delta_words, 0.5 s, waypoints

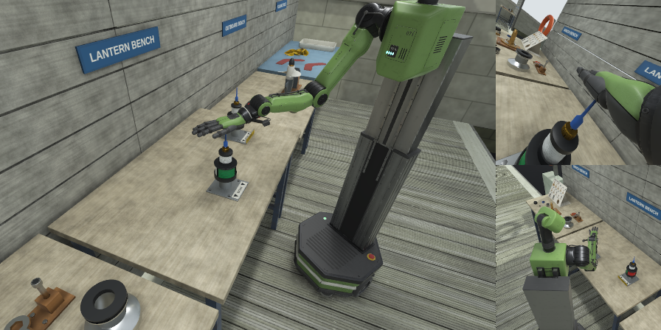R -83 556 872, -41 88 -22, -78 -47 -41, 30, tips 55 104 75, 27 143 97, 5 154 102, -17 144 98. Base. Camera 778, 3 59 80, 100 -5 0

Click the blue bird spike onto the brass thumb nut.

R down 21 tipaway 0 open 1t500500500i500499500m500500500r500500500 B500500500
